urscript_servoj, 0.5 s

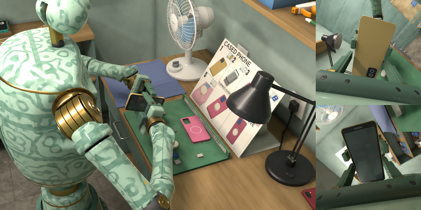R joints 38 46 -64 123 137 -28 37, 328 18 168, 0 100 0, -39 0 -92, 69. L joints 24 44 -44 117 140 -47 43, 357 28 156, 1 -100 0, -39 0 -92, 81. Torso joints 342. Base. Camera -46 -1093 1045, 29 74 -60, 93 -36 0
servoj([0.6549, 0.7983, -1.1210, 2.1449, 2.3961, -0.4816, 0.6463]) # right
rq_move(94) # right
servoj([0.4219, 0.7656, -0.7701, 2.0385, 2.4351, -0.8153, 0.7537]) # left
rq_move(67) # left
set_torso([0.342])
set_base([0.000, 0.000, 0.0000])

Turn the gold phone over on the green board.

servoj([0.6449, 0.7947, -1.1130, 2.1433, 2.4016, -0.4858, 0.6364]) # right
rq_move(117) # right
servoj([0.4222, 0.7647, -0.7694, 2.0368, 2.4370, -0.8161, 0.7541]) # left
rq_move(117) # left
set_base([0.000, 0.000, -0.0002])
